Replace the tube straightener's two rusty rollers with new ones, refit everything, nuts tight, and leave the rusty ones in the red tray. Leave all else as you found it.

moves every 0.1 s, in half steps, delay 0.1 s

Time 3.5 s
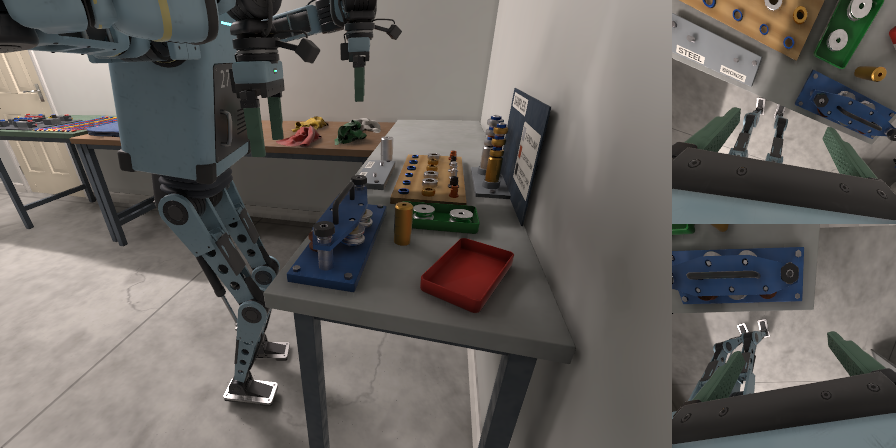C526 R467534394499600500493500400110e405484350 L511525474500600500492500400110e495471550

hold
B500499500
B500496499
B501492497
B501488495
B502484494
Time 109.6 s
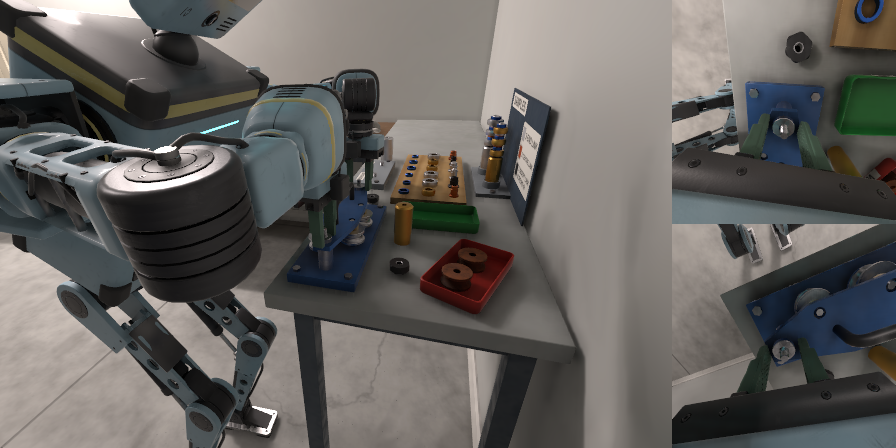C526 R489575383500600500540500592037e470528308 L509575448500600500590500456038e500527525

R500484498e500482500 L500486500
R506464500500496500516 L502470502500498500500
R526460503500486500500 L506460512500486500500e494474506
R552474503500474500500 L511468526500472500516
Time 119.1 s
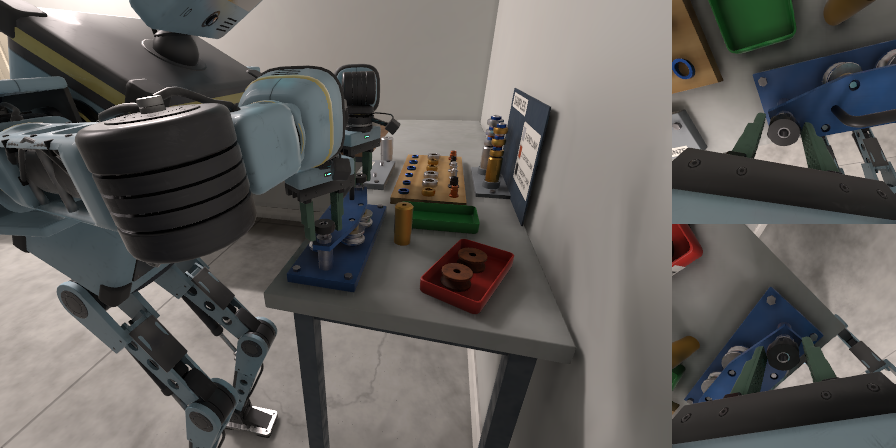C526 R489571383500600500438500422047e470520308 L509572448500600500450500413048e500526524

R500502500500382498500 L500502500500382500500
R500502500498384498500 L500502500500382500500e500496500
R500500500498384498500 L500500500500384500500
R500500500500382498500 L500498500500384500500
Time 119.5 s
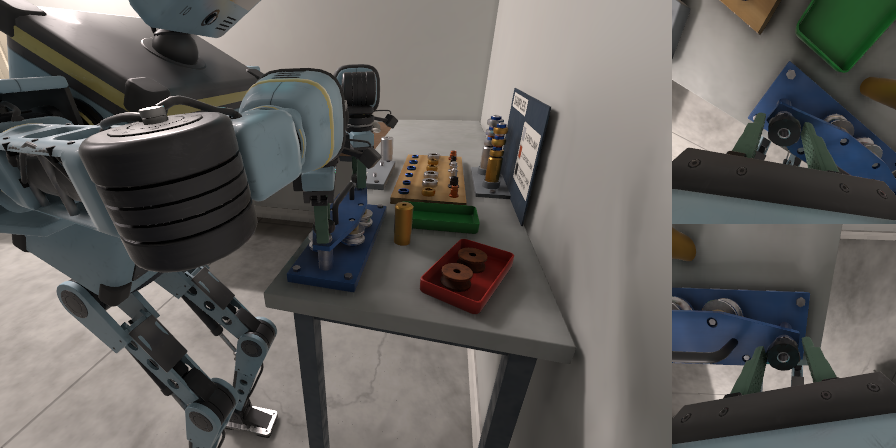C526 R489572383500600500521500402047e470522308 L509572448500600501536501407048e500526524

R500500500500382498500e500504500 L500500500500382500500
R500500500498384498500 L500500500500382500500e498492504
R500500500498384498500 L500500500500384498500
R500500500500382500500 L500500500500384498500
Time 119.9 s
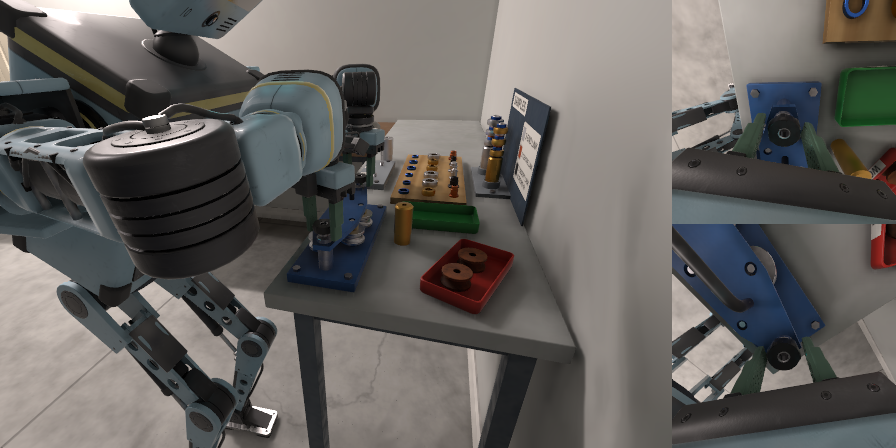C526 R489571384501600500589499454047e470523308 L509571448500600500595500469048e500525524

R500502498500382500500 L500502500498382500500
R500500500500384498500 L500500500498382500500e498494502
R500500500498384498500e502502502 L500500500500384500500
R500500500498382498500 L500498500500384500500
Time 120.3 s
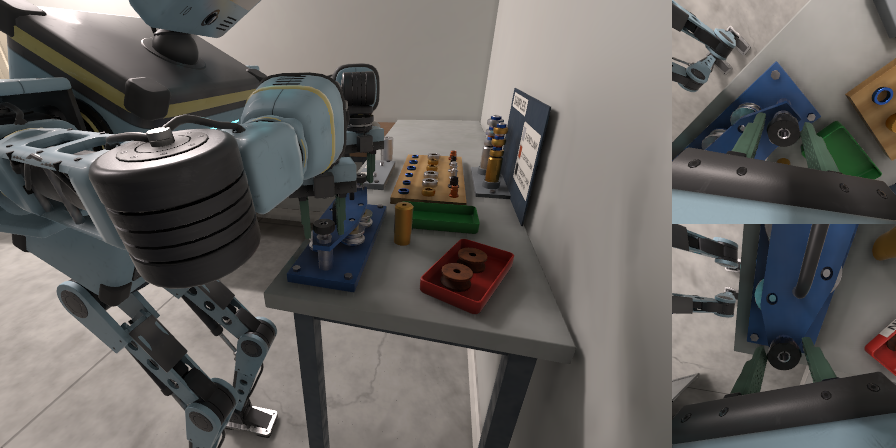C526 R489572384500600500592500539047e470525308 L509572448500600500585500553048e500524525

R500500500500382498500 L500500500500382500500
R500500500500382498500e500502498 L500500500500382500500e498494500
R500500500500384498500 L500500500500384500500
R500500500500384498500 L500500500500382500500
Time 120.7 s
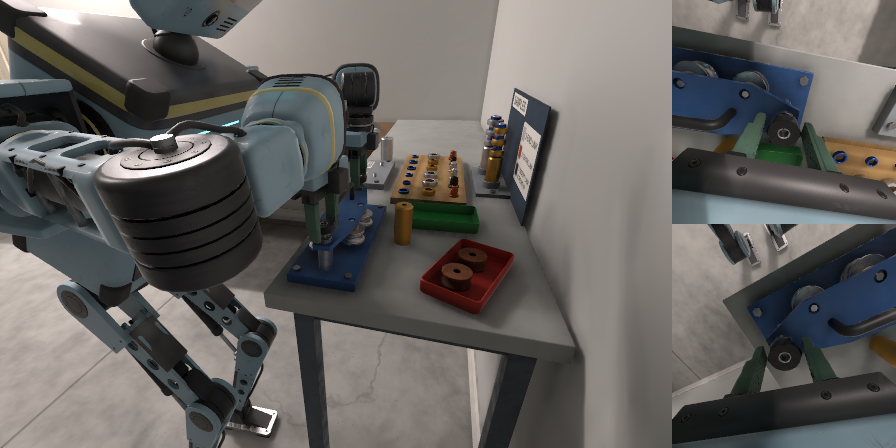C526 R489571383500600500527500596047e470525308 L509572448501600500513500599048e500524525

R500500500500382498500 L500502500500382500500
R500500500500382498500e500500500 L502500500500384500500e498494502
R500500500498388498500 L500500500498388500500
R500500500498410500500 L500500500498410500500
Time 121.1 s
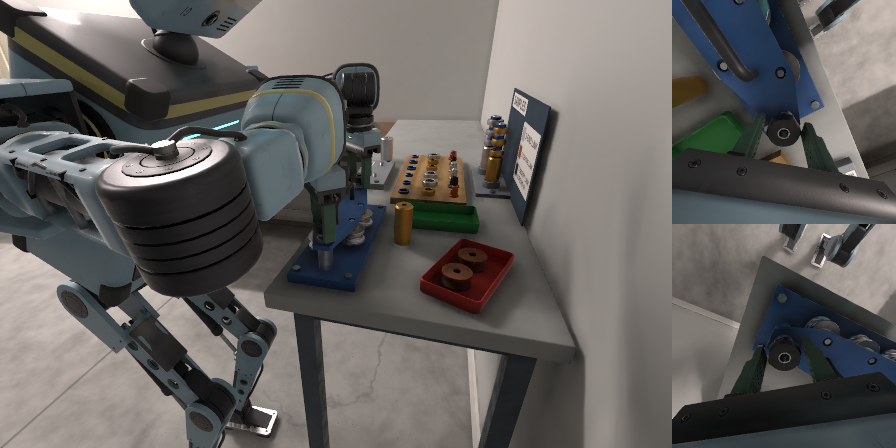C526 R489571383501600500443500582047e470526309 L509572448500600500432500573048e500523525

R498502500500438500480 L500500500500438500480
R500500500500468500500 L500500500500466500500
R500500500500490500500 L500500500
R500500500500498500500
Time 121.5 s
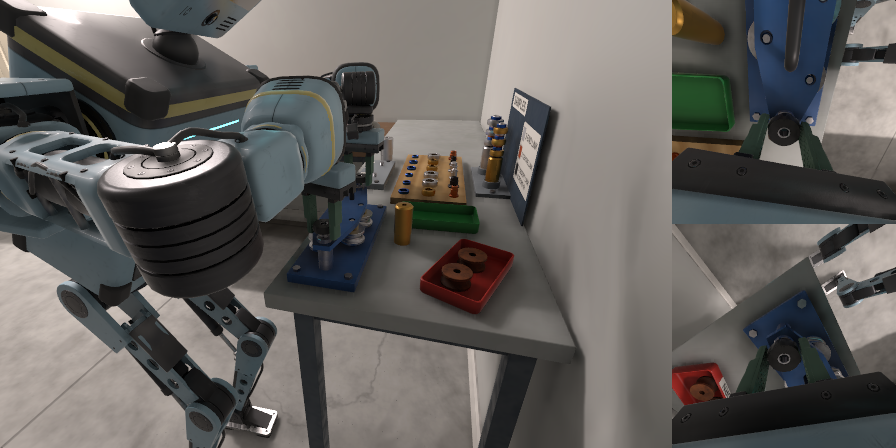C526 R489572383500600500416500554038e470527309 L509572448501600500409501540038e500524525

hold
hold
R500500500500550500500 L500500500500550500500
R500500500500598500500e500492500 L500500500500598500500e500498500
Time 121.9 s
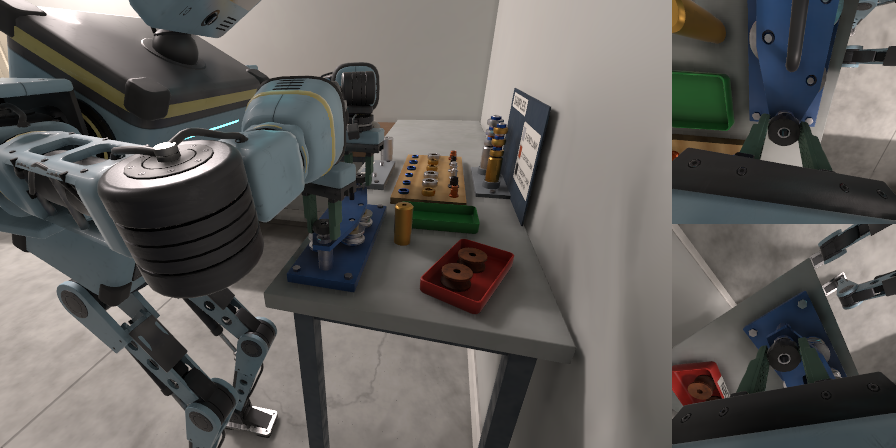C526 R489572383500600500425500566038e470527309 L509572448501600500415500553038e500524525

R500500500500616502500 L500500500500616500500
R500500500502618502500 L500500500502616500500
R500500500502618502500e498494498 L500500500502616500500e502500500
R502500500502616502500 L500500500500618500500
